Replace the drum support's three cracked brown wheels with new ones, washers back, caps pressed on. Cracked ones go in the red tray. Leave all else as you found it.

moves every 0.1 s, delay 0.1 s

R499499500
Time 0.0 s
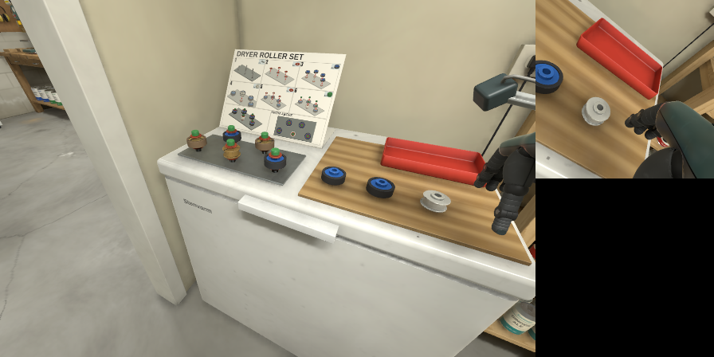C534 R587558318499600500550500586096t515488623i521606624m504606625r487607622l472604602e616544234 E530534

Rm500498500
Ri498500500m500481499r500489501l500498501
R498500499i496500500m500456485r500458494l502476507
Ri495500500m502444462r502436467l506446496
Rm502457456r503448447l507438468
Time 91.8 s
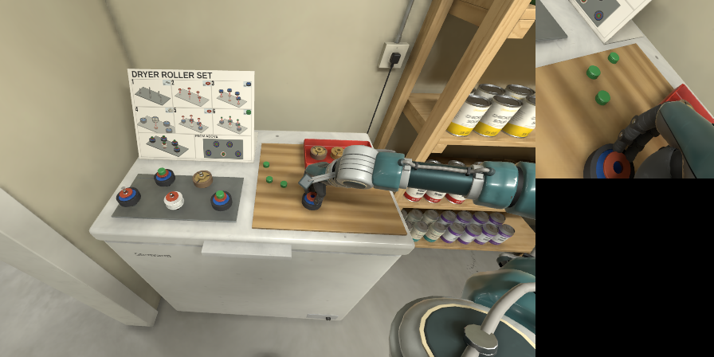C546 R532627355500600500468500595028t516522625i524566626m506565626r490543556l478542551e610557290 E474546

Rt500498500i500502500m500502500
Rt500498500i500503500m500503500
Rt500495500i500507500m500507500r500499501l500499501
Rt500494500i500509500m500510500r500499502l500500503
Rt500497500r500498506l500499504
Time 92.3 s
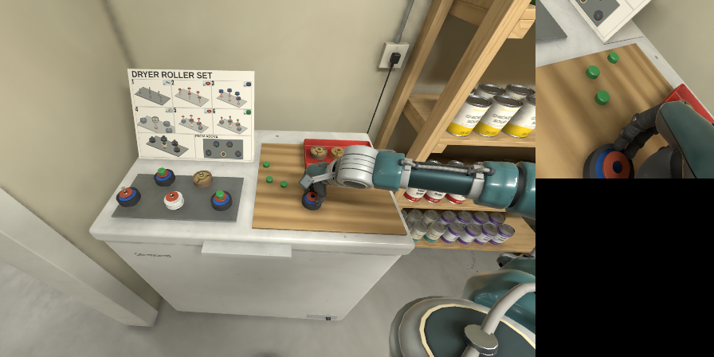C546 R533627355500600500468500595040t515518625i524573626m507572626r490542557l478541552e610557290 E474546

Rr500499504l501497504
Rr500498504l501498505
Rr500498503
Rr500499503
Rl500500502
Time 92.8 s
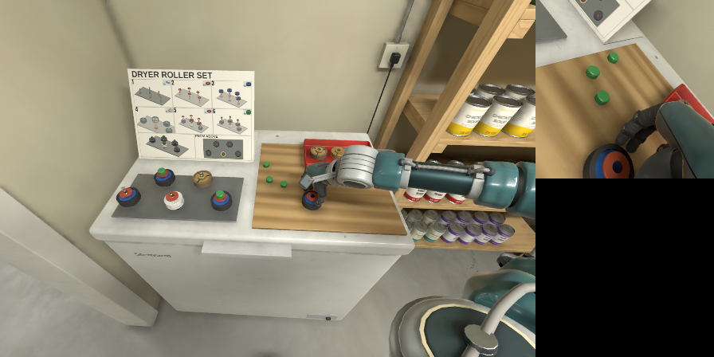C546 R533627355500600500468500595045t515517625i524576626m507576626r490539564l479539558e610557290 E474546

Rr500500502
Rr500500502
hold
R499497499t500498500i500502500m500502500r500501501
R498485499t500493500i500508500m500508500
R495472499t500487500i500513500m500513500
R483466502
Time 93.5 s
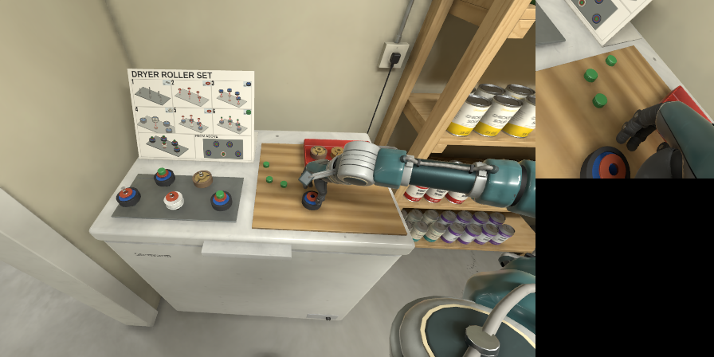C546 R532621355500600500469500595058t515511625i524584626m507583626r490540566l478539560e610556290 E474546

R468468505
R456479508e476512537
R450490509e468512542
R448497510
R448499509
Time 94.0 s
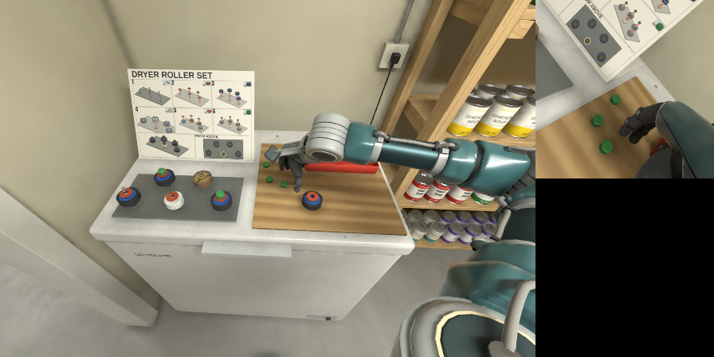C546 R510612360500600500468500595071t515504625i524590626m507590626r490540566l478539560e597562308 E474546

R449499508
R448499509
R448499509
R448499510
R448499509e451502523
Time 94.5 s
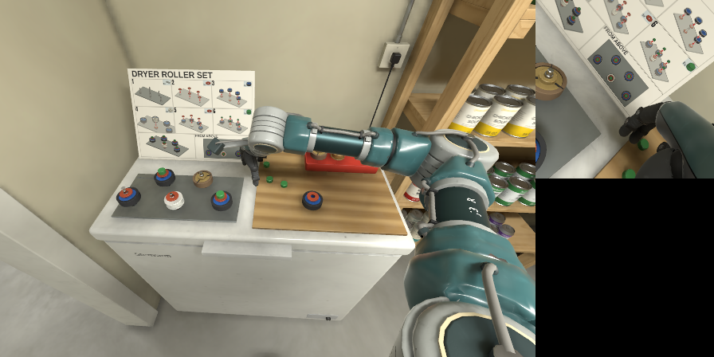C546 R483612365500600500468500595071t515504625i524590626m507590626r490540566l478539560e573568324 E474546

R448499509
R448499509
R449502509
R451508508
R457516507t500502500i500499500m500497500
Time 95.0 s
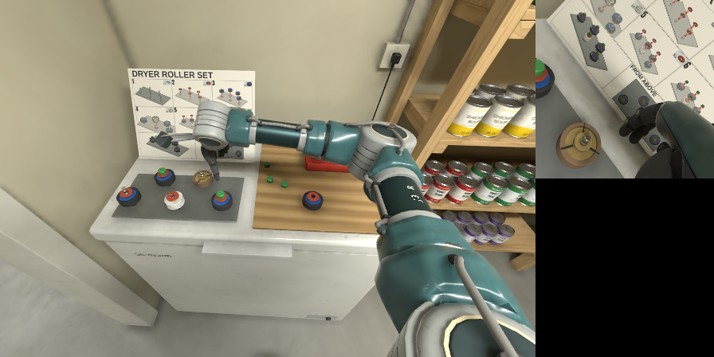C546 R456613370500600500468500595071t515504625i524590626m507590626r490540566l478539560e547569332 E474546

R474525504t500504500i500497500m500495500
R492529501
R501526499t500504500i500497500m500495500e500510498
R501518499t500504500i500497500m500495500
R500509499i500497500m500495500
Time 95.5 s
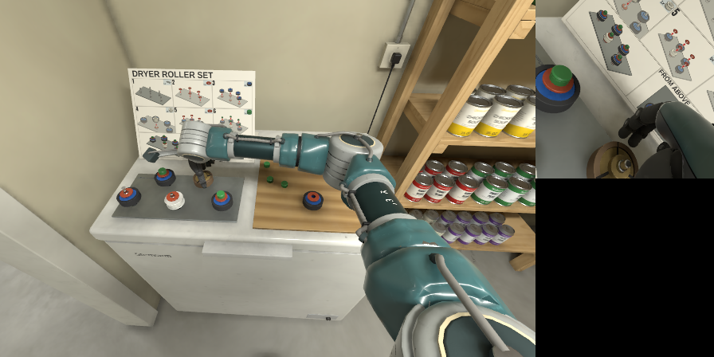C546 R450626372500600500468500595061t516508625i524586626m507583626r490540566l478539560e540575331 E474546

R499503498500500500500t499504500i500496500m500494500
Rt499504500i500496500m500494500
Rt500499500i500496500m500499500
Ri500496500
Ri500495500
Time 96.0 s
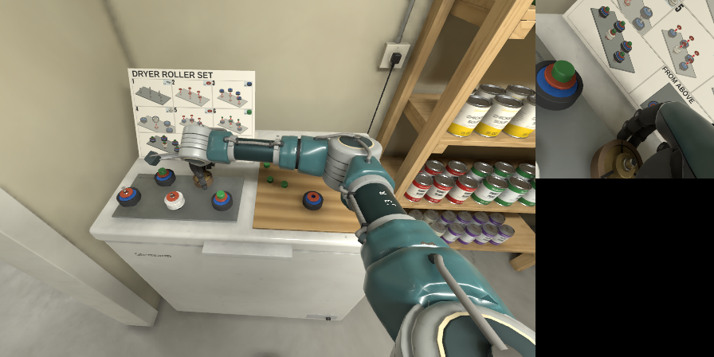C546 R450627372500600500468500595056t515509625i524580626m507580626r490540566l478539560e540575331 E474546

Ri500494500
Ri500498500
R500498499t500507500i500497499m500496499r500500499l500500499
R500488498t501514499i499494499m499493498r500500497l501500497
R500476498t501519498i499491498m499491497
R500466498r500500497
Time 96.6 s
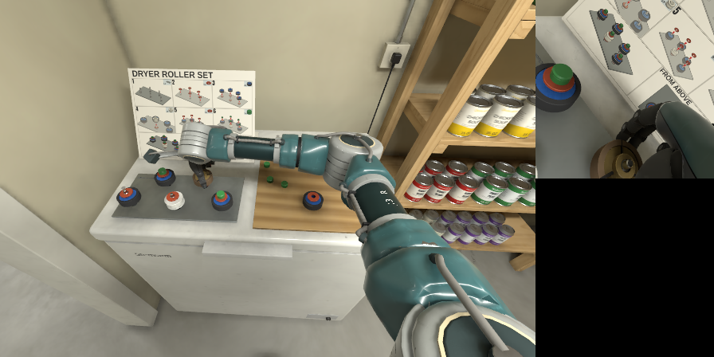C546 R450622372500600500468500595053t515510625i524578625m506578625r490540564l479539557e541573332 E474546

R504464500t501518498i499489499m500490498r500500497l501500498
R522471504l501500498e519485501
R542481509i499490499r500500497l500500498e538489497
R554490513t500519498r500500497l500500498e547494493
R556497513e546496490
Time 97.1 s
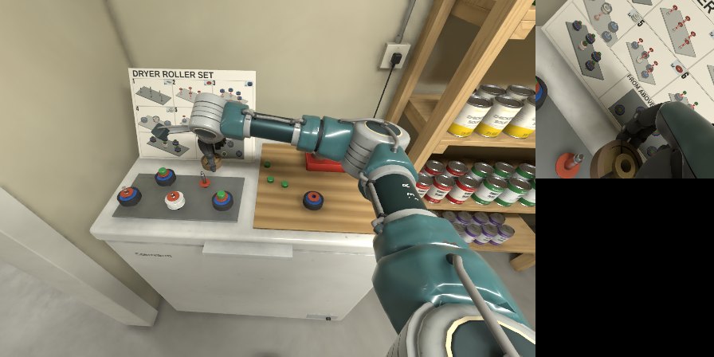C546 R465610376500600500469500595052t515510625i524577626m506577625r491540560l479539554e554567331 E474546

R554500513m500491498r500501497l500501498
R554500513
R555499513
R555499513t501519498r499501499l500501499
R555499513
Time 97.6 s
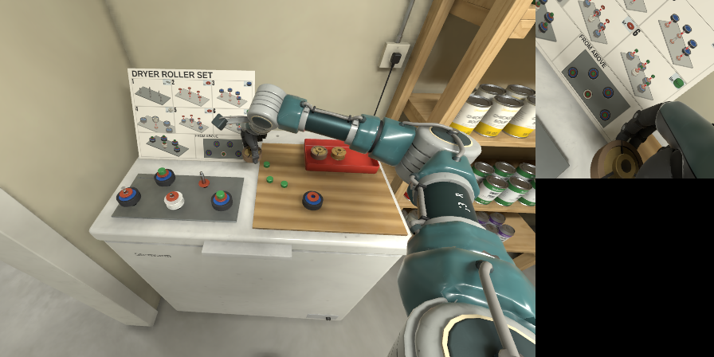C546 R494610383500600500468500595052t515510624i524577626m506577625r490541557l479540552e577566323 E474546

R554499513e534493479
R554499513r500502499l500501499e531492479
R555499513e528493479
R555499513e525495479
R555499513e522496480
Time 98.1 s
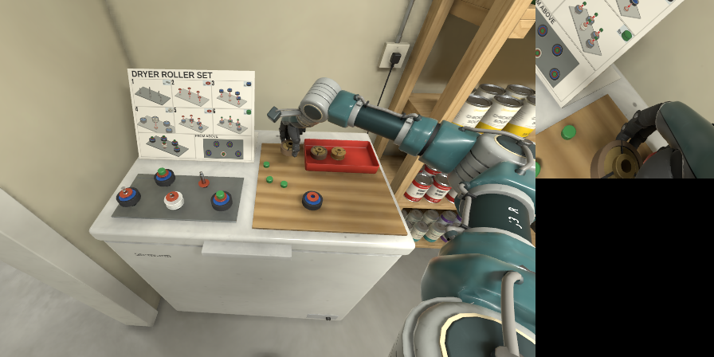C546 R523610391500600500469500595052t515510624i524577626m506577625r490543556l478542551e592563311 E474546

R554499513e519495482
R554499513e516494484
R555498513
R555499513
R555499513
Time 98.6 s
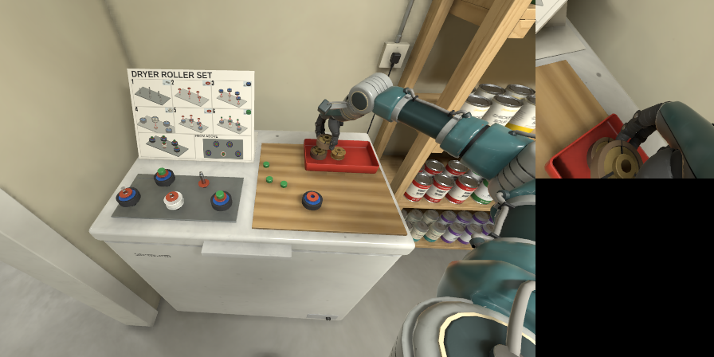C546 R552610399500600500469500595052t515510624i524577626m506577625r490543556l478542551e600560303 E474546

R554500513
R553505513
R549512512
R535522508
R519528504
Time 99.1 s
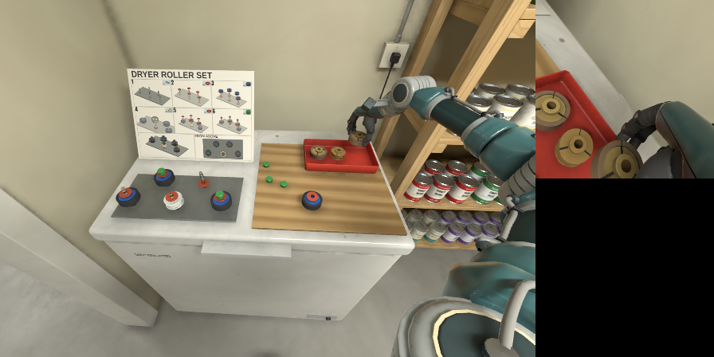C546 R578615405500600500469500595052t515510624i524577626m506577625r490543556l478542551e601561302 E474546

R506520500
R501507499
hold
hold
hold
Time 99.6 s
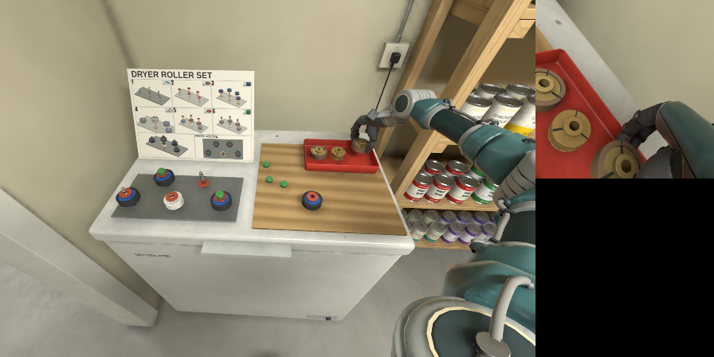C546 R580621406500600500469500595052t515510624i524577626m506577625r490543556l478542551e601562302 E474546

hold
R498498498
hold
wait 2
R500505494t502519498
R500512490
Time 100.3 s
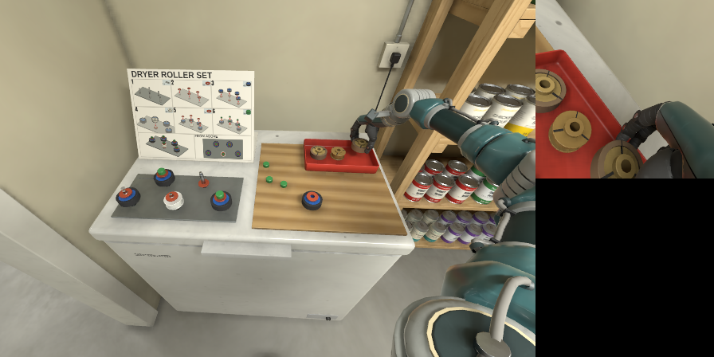C546 R579621405500600500469500595052t515510625i524577626m506577625r490543556l478542551e601562302 E474546

R500518491
R499519496
R498516498
R498510499t501514499i499493499m500494499
R499504498t500505500i500497500m500498500
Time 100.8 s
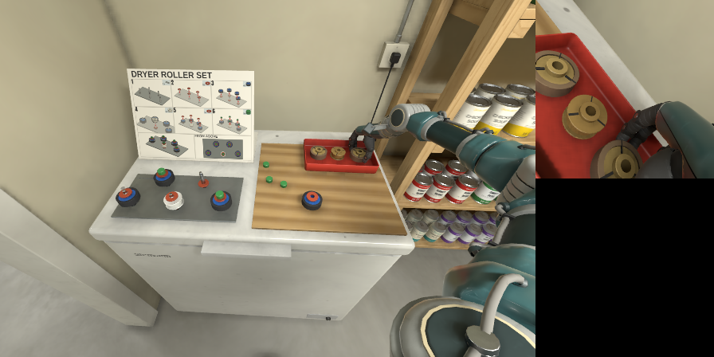C546 R579630403500600500469500595052t515510625i524577626m506577625r490543556l478542551e601563301 E474546

Rt500499500i500501500m500501500
Rt500499500i500501500m500501500
Rt500498500i500502500m500502500
Rt500498500i500502500m500502500
Rt500495500i500507500m500507500r500499501l500499501
Rt500493500i500511500m500510500r500499502l500500503
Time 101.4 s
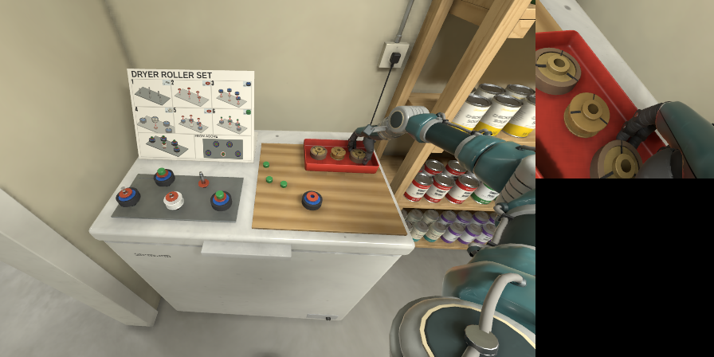C546 R580630403500600500469500595060t515506625i524581626m506581626r490543556l478542551e601563301 E474546

Rt500496500r500498506l500499504
Rt500500499r500499504l501497504
Rt500502500r500497504l501498505
Rr500498503l500500503
Rr500499503l500500503
